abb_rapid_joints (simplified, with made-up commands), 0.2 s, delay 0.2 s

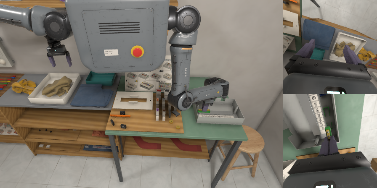R joints -20 -4 63 100 -80 -74 -66, 133 -480 107, 0 0 -100, -99 12 0, 7. L joints -12 103 -5 128 -68 -1 129, 310 436 378, 0 0 -100, 0 100 0, 94. Torso joints 742. Base. Camera -668 -65 926, 77 0 -64, -2 -100 -3
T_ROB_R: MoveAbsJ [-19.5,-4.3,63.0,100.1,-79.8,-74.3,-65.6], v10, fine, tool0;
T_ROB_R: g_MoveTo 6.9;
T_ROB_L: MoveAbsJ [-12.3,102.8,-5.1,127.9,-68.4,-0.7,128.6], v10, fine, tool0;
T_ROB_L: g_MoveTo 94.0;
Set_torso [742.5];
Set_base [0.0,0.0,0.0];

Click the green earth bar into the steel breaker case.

T_ROB_R: MoveAbsJ [-18.3,2.4,66.0,92.3,-80.1,-71.9,-69.4], v200, fine, tool0;
T_ROB_R: g_MoveTo 0.0;
T_ROB_L: MoveAbsJ [-12.4,102.8,-5.1,127.8,-68.4,-0.7,128.5], v10, fine, tool0;
Set_base [0.0,-0.1,0.0];
